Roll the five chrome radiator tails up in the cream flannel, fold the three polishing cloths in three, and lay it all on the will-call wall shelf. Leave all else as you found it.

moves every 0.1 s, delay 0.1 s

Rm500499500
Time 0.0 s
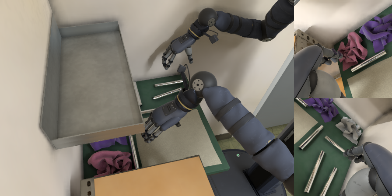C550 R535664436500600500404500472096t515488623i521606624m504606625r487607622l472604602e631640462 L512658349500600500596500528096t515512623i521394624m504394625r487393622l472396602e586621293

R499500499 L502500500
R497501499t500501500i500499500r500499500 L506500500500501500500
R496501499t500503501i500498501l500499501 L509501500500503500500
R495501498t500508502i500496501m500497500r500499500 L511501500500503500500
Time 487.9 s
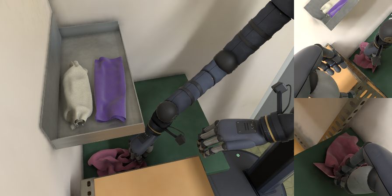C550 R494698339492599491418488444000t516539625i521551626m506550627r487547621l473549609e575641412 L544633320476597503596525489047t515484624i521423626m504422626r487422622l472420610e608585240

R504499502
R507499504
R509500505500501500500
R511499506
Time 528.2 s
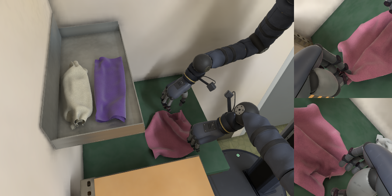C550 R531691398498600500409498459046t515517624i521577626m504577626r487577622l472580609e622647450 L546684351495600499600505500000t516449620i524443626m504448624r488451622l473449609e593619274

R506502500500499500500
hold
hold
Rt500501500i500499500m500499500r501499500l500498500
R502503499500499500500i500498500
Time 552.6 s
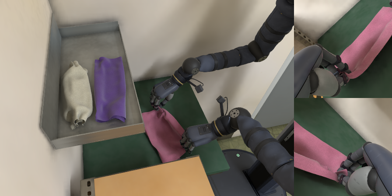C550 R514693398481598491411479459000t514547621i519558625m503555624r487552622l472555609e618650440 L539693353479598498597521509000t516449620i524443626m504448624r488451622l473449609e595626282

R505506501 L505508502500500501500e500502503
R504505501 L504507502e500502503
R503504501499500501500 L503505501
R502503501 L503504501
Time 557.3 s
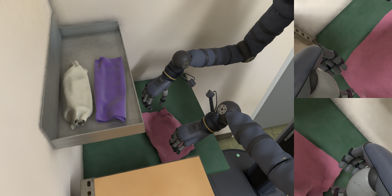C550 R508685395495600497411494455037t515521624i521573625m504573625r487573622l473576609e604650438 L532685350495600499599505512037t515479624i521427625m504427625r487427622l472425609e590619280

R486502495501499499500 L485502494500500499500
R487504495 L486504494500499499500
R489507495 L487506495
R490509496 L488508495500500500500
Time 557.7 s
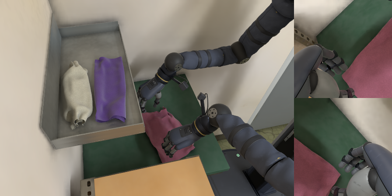C550 R502687392497600499411497454037t515521624i521573625m504573625r487573622l473576609e597649435 L526687347497600499599503513037t515479624i521427625m504427625r487427622l472425609e589619281

R491510496 L490510496
R492510496 L492510496
R493508497 L493509497e498499504
R494506498 L493507497
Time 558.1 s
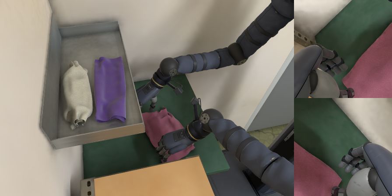C550 R497691391497600499411497454037t515521624i521573625m504573625r487573622l473576609e593648433 L521691345497600499599503513037t515479624i521427625m504427625r487427622l472425609e588619283

R495506498 L494506498
R496505499 L496505498
R497503499 L497504498
hold
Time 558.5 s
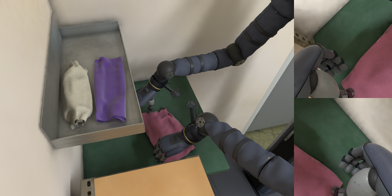C550 R495694390497600499411497454037t515521624i521573625m504573625r487573622l473576609e591648431 L518694344497600499599503513037t515479624i521427625m504427625r487427622l472425609e588619284

hold
R500500500
hold
Ri500499500l500499500 L500500500
R500503501500501500500 L499503499
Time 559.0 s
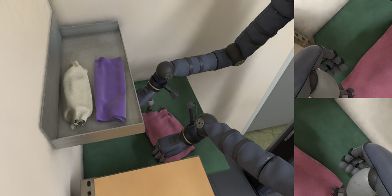C550 R495694390497600499411496454037t515521624i521573625m504573625r487573622l473576609e591648431 L518694344497600499599503513037t515479624i521427625m504427625r487427622l472425609e588619285

R499505501499502500500t500501500i500501500r500499500 L498505497t500499500i500499500r500501500l500501500
R499506502t501506499i500499500m500499500 L498506496500499501500i500501500m500501500
R500506502500501501500t500502500i500498500m500498500r500498500l500499500 L497506496t500498500i500502500m500502500r500502500l500502500
R500506502500502501500t500504500m500499500r500495500l500495500 L497506497501500501500t500495499i500502500m500501500
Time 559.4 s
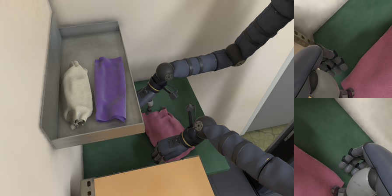C550 R494696390496600498411496455034t515524624i521573625m504572625r487573622l473575609e591648431 L517697343496600499599504514036t515478624i521427625m504428625r487427622l472426609e588620285

R499506501t500499500m500499500r500499500l500499500 L498505497501500501500t500499500m500501500
R499505501499501500500t500499500 L499504497
R500504500 L499504499
R500504500 L500504501
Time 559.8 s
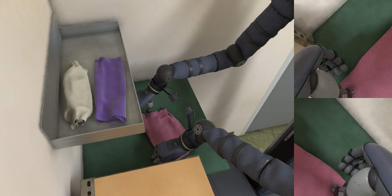C550 R494699391496600497410495457032t515524624i521571625m504571625r487571622l473573609e592648430 L516699341495600500599505514033t515476624i521429625m504429625r487429622l472427609e589621285

R500503500 L501503501
R500503500 L500503500
R501503500 L500503499
R500502500 L500502500
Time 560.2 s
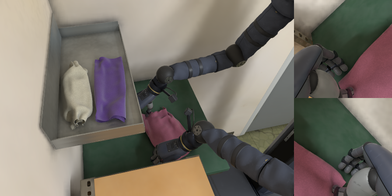C550 R494700391496600497410495457033t515523624i521571625m504571625r487571622l473573609e592648430 L516700342495600500599505514033t515477624i521429625m504429625r487429622l472427609e589622286

R500501500
hold
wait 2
L500501500
R500501500 L500502499
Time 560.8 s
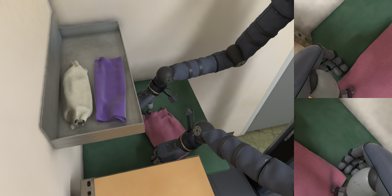C550 R494701391496600497410495457033t515523624i521571625m504571625r487571622l473573609e592648430 L516701342495600500599505514033t515477624i521429625m504429625r487429622l472427609e589622287

L500503500
R500501500 L500504500
L500505499
Rt500499500 L500505499t501501500
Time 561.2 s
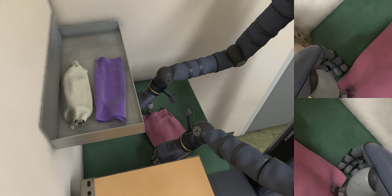C550 R494701391496600497410495457032t515524624i521571625m504571625r487571622l473573609e592648430 L516701342495600500599505514033t514477624i521429625m504429625r487429622l472427609e589622287

R499502500
R499503500 Lt502501500
L500504498t502501501
hold
Rt500499501 L500503499t502502501
hold
L500504499
R500503500t500499500
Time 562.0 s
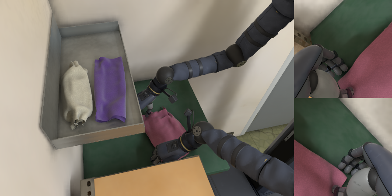C550 R494701391496600497410495457033t515523625i521571625m504571625r487571622l473573609e592648430 L516701342495600500599505514033t515477624i521429625m504429625r487429622l472427609e589622287

hold
Rt500503500r500495500l500494500 Lt501499500r500505500l500505500
R501503501t501509499i500497500m500498500 L502504500t501492499i500503500m500502500
R502503501t500504500i500496500m500495500l500496500 Lt500496500i500504500m500505500
R502503501t500501500i500498500m500498500r500498500l500499500 L502503499i500504500
R501503501t501513497i500494499m500497499r500497500l500498500 L501503499t501497500i500504500m500505500r500503500l500502500
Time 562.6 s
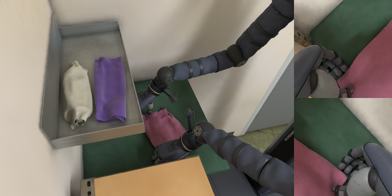C550 R495701391496600497410495457027t515527624i521568625m504569625r487567622l473568609e592648430 L517701342495600500599505514027t514473624i521431625m504431625r487433622l472431609e590623287

R501503501t503526491i500488496m500494497l500497500 L501503499t501500500i501500500m501500500r500504500l500504500
R501503501t504534486i499483495m500491497 L502504499t502487497i500506499m500503499r500504500l501504500
R501502501m500492498r500498500l500498500 L502503500t503474491i500513496m500507497r500503500l501504500
R502501501t502516492i500489496r500497500l500497500 L503503500t504467486i499517494m500509496
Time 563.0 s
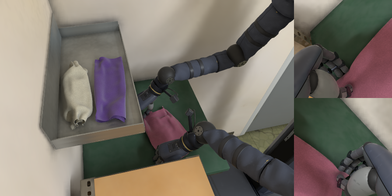C550 R495702391496600497410495457000t516546619i521560623m504562623r487564622l473566609e593649431 L517701342495600500599505514022t515471624i521434625m504434625r487437622l472435609e590623286

R502501501t503515493i500486495m501496499r500496500l500496500 Lt503476489i499514495m500508497r500503500l500502500
R502501501i500485495m501495499 L502501500m500506499l500502500
R503501501t502515493r500497500l500497500 L503502500i500513496r500503500l500503500
R503502502t502515492i499483495m500494499 L503503500t503482491i500514495m501507498r500503500l500503500
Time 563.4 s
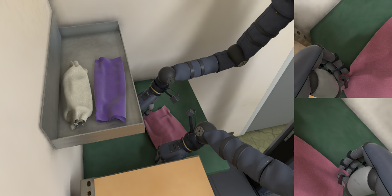C550 R496702392496600497410495457000t517549618i521562624m505559623r487560622l473562609e594649431 L518702342495600500599505514000t516454619i520440624m504441623r487440622l473438609e591623286

Rt502516491i499483494r500498500l500498500 L503504501i500515495r500503500l500503500
R502503501t502517491i498482494m500493498r500498500l500498500 L502505501t503481491i499516495m501507498
Ri498482493r500498500l500498500 Li499516494m500508497r500502500l500502500
R501502501t502518491r500498500 Lt502480490i498517494r500502500l500502500
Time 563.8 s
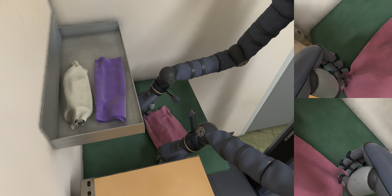C550 R497702392495600497410494457000t517549619i522561625m504559624r487558622l472559609e594649431 L518702342494600500599506514000t517454620i522441624m505441624r487443622l473441609e591624286

Ri500481493m500493497r500498500l500499500 L502504501m500509497r500502500l500502500
R500503501t503518490l500499500
Rt503518490m500492497l500499500 Lt503479489i500518493r500501500l500501500
Rt502519490i497480493r500499500l500499500 Li500518493m501509497r500501500l500501500
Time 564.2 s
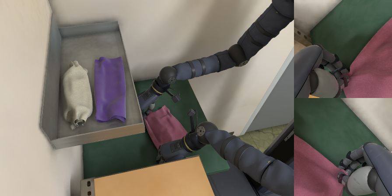C550 R497702392495600497410494457000t517550619i523561625m504558624r487555622l472558609e595649431 L519702342494600500599506514000t516454620i520441625m504442624r487446622l472444609e591624286

Rl500499500 Ll500501500
Ri498480492m501492497r500499500l500499500 Lt503478488i500519493m500510496r500501500l500501500
Rt503520489i499479492r500499500l500499500 Lm500510496r500501500
Rl500499500 Ll500501500
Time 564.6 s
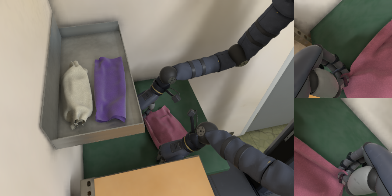C550 R497702392495600497410494457000t517549620i522561626m504557624r487554622l472556609e595649431 L519702342494600500599506514000t516454621i521441625m504443625r487447622l472445609e591624286

Rr500499500 Lt503477488i498519492m501510496r500501500l500501500
Lr500501500
hold
R501502501 L502503502
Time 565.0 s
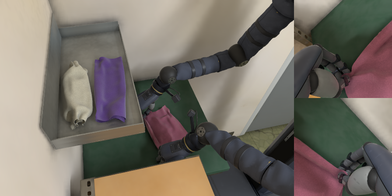C550 R497702392495600497410494457000t516549620i520561626m504557624r487553622l472555609e595649431 L519702342494600500599506514000t517454621i523442625m504443625r487448622l472446609e591624286

R502498501501500500500 L502499502
R502493502500501500500m500492496l500499500 L502494502500501500500t502476487l500501500
R503488502500501501500 L501488501499501501500r500501500
R505483502500501502500 L501483500499501501500
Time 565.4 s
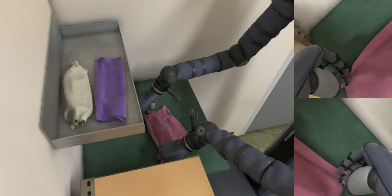C550 R497700392495600497409495458000t515549620i519561626m504557624r487553622l472555609e596649432 L519701342495600500599505514000t518454621i523441625m504444625r487448622l472446609e591623285

R506479502499501502500t504521488i501478491 L501479500499502502500i497520492
R505477502499501502500 L500476500500502502500
R505477502500502501500 L500476500500502502500m501510495e495489490
R505476502500502502500m501492497r500499500 L500476501499502502500
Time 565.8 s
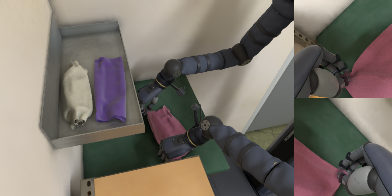C550 R500692393492600497409491459000t517550620i524560626m504556624r487553622l472554609e599650434 L519692342492600499599508511000t518454621i523442626m504444625r487449622l472447609e591621281

R505475502499501503500i495481492 L500475501499501502500
R505475502499500503500 L500475500500501503500
R505475502499501503500 L500476500500501503500
R505476502498501503500i497480492 L500476501500501503500
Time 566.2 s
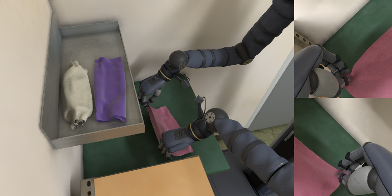C550 R502681394488599496409487461000t515550620i523559626m504556624r487552622l472554609e602650436 L519681343488599498599512509000t518454621i523442626m505444625r487449622l472447609e589616277

R505476502498501503500m501492496 L500476501500501504500e496489493
R504476502499500503500 L500476500499501504500
R504476502499500503500t504521488l500499500 L500476500499501503500
R504476502499501503500 L500476501500501503500
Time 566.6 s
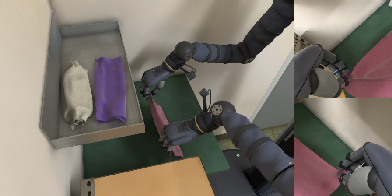C550 R503670395483598494409482463000t515550620i522559626m504556624r487552622l472554609e603650438 L519670343482598498598518507000t518454621i523442626m505444625r487449622l472447609e588612274

R504477502499501503500 L500477501500501503500
R504479501499501503500m500491496 L500478500500500503500
R504482501499500502500 L500482500500500503500
R503486501499500502500 L500486501500501502500e497492497
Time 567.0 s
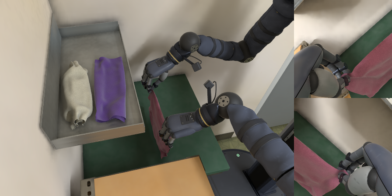C550 R505659396478597493409477464000t515550620i522559626m504556624r487552622l472554609e604650439 L519660343478597498597522507000t518454621i523442626m505444625r487449622l472447609e587609272

R502489501i498479491r500499500 L499489500
R501493501 L500493500500500501500
Rt504522488
Ri494482492m502491496
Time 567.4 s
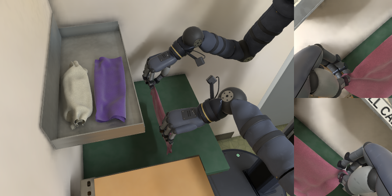C550 R506654396476597492410475465000t515550620i526557626m503556625r487551622l472553609e603649439 L519655343475597498597525506000t518454621i523442626m505444625r487449622l472447609e586607271

hold
Rl500499500 L500500500
hold
hold
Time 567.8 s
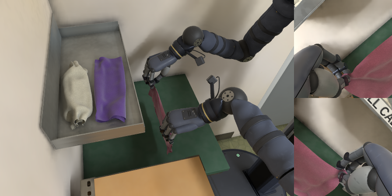C550 R506654396477597492410475465000t515551620i527556626m504557625r487551622l472553609e603649439 L519655343475597498597525506000t518454621i523442626m505444625r487449622l472447609e587607271

hold
hold
hold
hold
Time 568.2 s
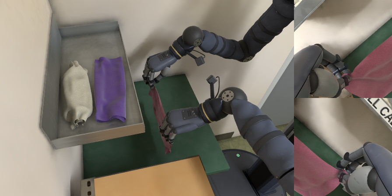C550 R506654396477597492410475465000t515551620i526556626m504557625r487551622l472553609e603649439 L519655343475597498597525506000t518454621i523442626m505444625r487449622l472447609e587607271

hold
hold
hold
hold
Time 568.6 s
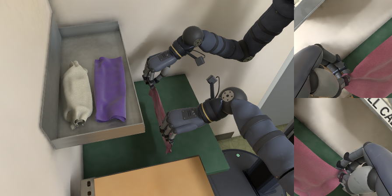C550 R506654396477597492410475465000t515551620i526556626m504557625r487551622l472553609e603649439 L519655343475597498597525506000t518454621i523442626m505444625r487449622l472447609e586607271

hold
hold
hold
hold
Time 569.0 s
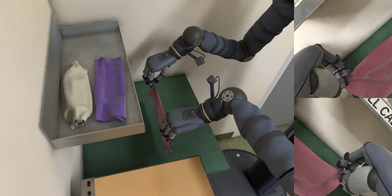C550 R506654396477597492410475465000t515551620i526556626m504557625r487551622l472553609e603649439 L519655343475597498597525506000t518454621i523442626m505444625r487449622l472447609e586607271

hold
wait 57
R500496500499500501500 L500496500500500501500
R500492500499500502500 L500492500500500502500
R500489500499501502500 L500489500500501502500
